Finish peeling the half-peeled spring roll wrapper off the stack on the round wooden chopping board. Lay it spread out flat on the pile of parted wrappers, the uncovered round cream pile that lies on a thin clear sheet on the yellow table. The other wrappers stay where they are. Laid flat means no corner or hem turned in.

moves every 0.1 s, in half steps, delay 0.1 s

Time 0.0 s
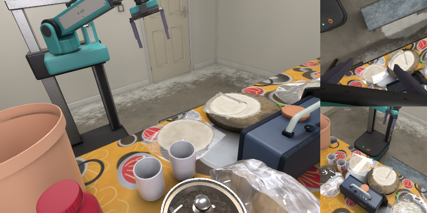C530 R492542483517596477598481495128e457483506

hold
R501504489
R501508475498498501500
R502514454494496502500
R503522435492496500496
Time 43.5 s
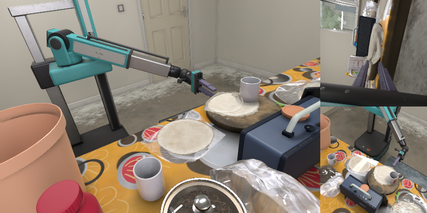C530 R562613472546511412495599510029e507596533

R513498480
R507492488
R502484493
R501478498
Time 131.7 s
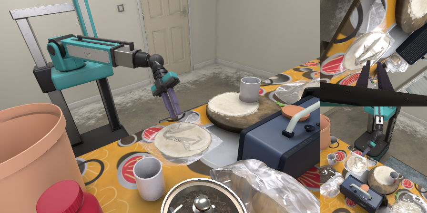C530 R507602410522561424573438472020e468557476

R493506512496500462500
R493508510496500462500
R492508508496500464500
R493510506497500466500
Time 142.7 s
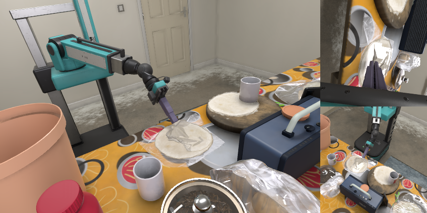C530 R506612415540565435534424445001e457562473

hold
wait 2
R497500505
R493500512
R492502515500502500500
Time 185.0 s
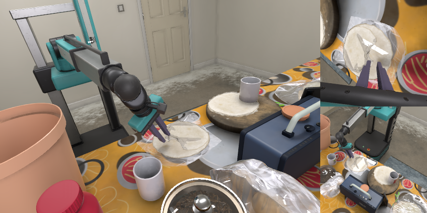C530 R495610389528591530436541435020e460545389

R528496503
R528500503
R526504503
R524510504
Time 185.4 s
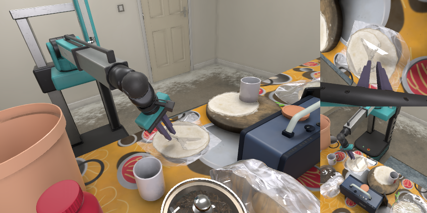C530 R500609389528591529436541435017e465545389

R522516504
R518520505
R514520506
R510520506
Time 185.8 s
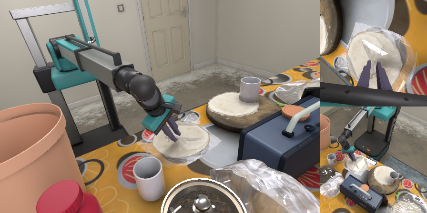C530 R505613391528591530436541435017e470547390

R505516505
hold
hold
hold
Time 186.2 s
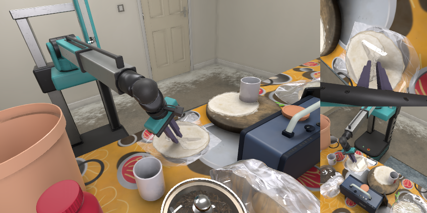C530 R506616391528591529436541435017e471550390

R500500500500500500483
hold
hold
hold
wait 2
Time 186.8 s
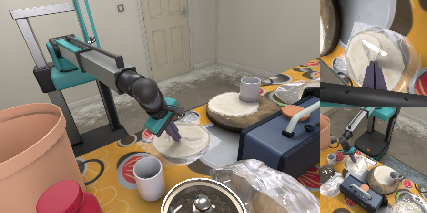C530 R506616391528591529436541435002e471550390

R502496501496500501500
R503492503493500506500
R506488507490498509500
R508486508485498514500
R510484507480498518500
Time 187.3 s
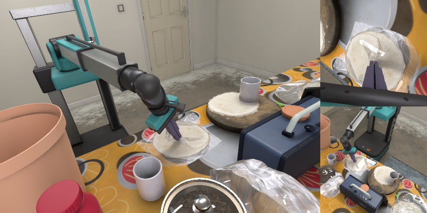C530 R506614392525593526435536433002e473548393

R511484509476498519500
R509488510477498521500
R511490511475496523500
R511490511475496523500
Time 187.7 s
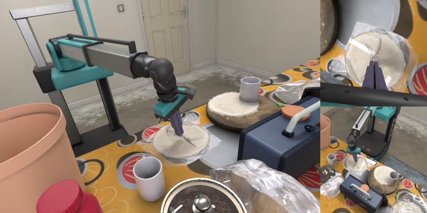C530 R509611394512599511433516428002e483542404

R512490513474498524500
R512492513473498522500
R514494513475498522500
R514496513477496521500
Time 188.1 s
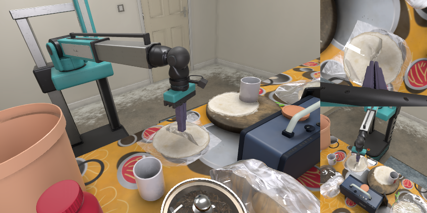C530 R511609397495600493434491426002e496540418

R514498513479496520500
R514498513482498516500
R514500513487500512500
R509500510492500508500
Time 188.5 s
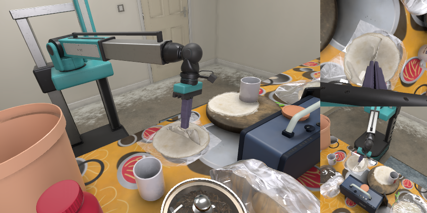C530 R514609399482596478438471427002e507541429

hold
R500500500498500501500
hold
hold
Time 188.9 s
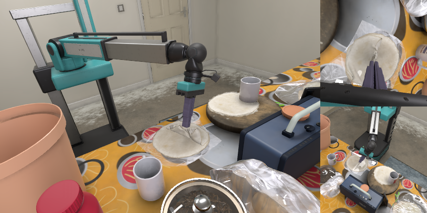C530 R515609400478594474439466428002e510542432

hold
hold
R505502505491498507500
R508504508485496513500
R511506511476496519500
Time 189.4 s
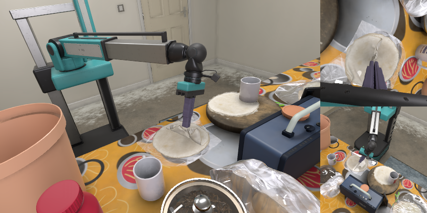C530 R516609401477593472440464429002e511543434

R511508509471496523500
R511510509470496525500
R510512507470496525500
R508512506474496520500
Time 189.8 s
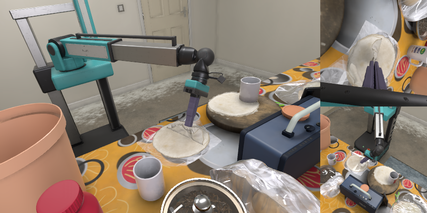C530 R518611403465582455449443436002e521551446

R506512507480496516500
R504508505488498510500
R501502502
hold
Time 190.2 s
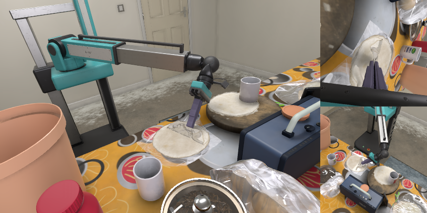C530 R519613404457570443458428444002e527561455

hold
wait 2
R500500500500500500512
hold
hold
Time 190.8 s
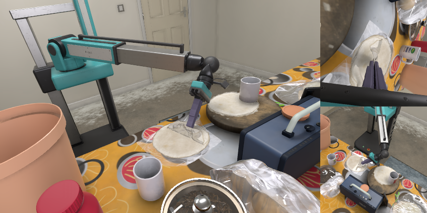C530 R519613404457570443458428444002e527561455

hold
hold
R503494503
R506488507
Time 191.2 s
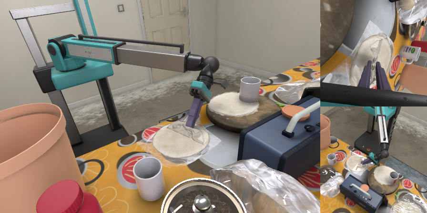C530 R519613404457570443458428445014e527561455

R507482509
R505478511500500500503
R503474510503500497500
R500474508507502496500
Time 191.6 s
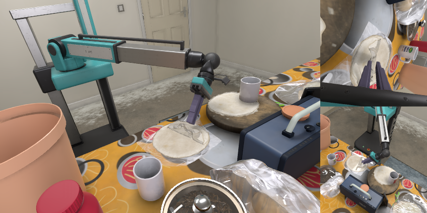C530 R520609406457570443458428444014e528558456

R495476505512502490500
R495478505517502485503
R491478505522502481500
R488480501526502480500
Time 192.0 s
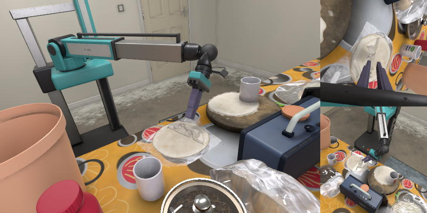C530 R520604408462578450452438438018e525549454

R485482498528502480500
R482486497530504479500
R482488497527504478500
R482492495525502478500
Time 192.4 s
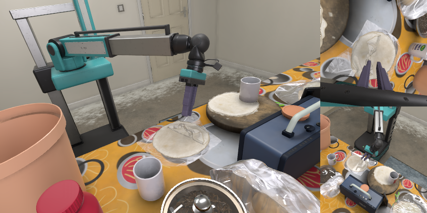C530 R516600407474591468442459429018e515538444

R479494493524502481500
R479496493520502484500
R483498492516502489500
R488498493510502493500
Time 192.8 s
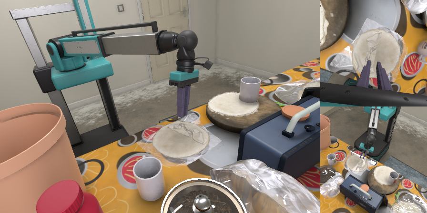C530 R512599406486598483437478425018e503532433

hold
R498500499
R498500501500500500500
hold
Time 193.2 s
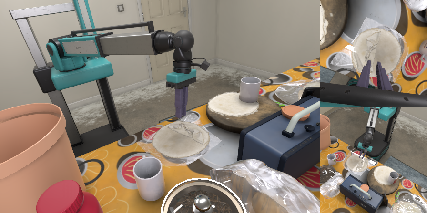C530 R511599405488598486436482425018e499531430

hold
R499500496503498497500
R496502493509494493500
R492504492516492489500
